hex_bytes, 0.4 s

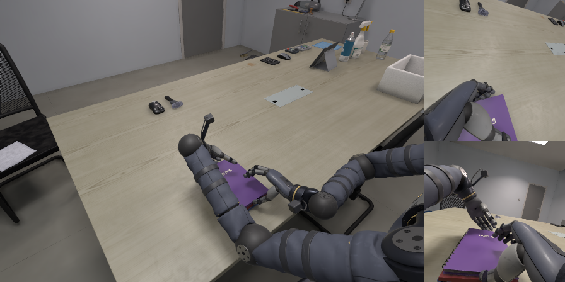R 142 621 533, -66 70 25, -26 -53 80, 73, tips 16 2 124, 21 91 126, 4 90 125, -12 91 122, -28 92 108. L 59 605 656, 80 59 12, 45 -45 -77, 89, tips 15 5 124, 21 -98 125, 4 -98 125, -12 -99 122, -26 -97 106. Camera 680, 1 62 78, 100 -1 0

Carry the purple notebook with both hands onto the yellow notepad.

8C66AA64080080080068A7EE76483980185780080086880080185C80080384C7DA9216DA6DF7FC7F87FF0008018487F38007CC8037FF7B08077FF79E82780A7A27E2
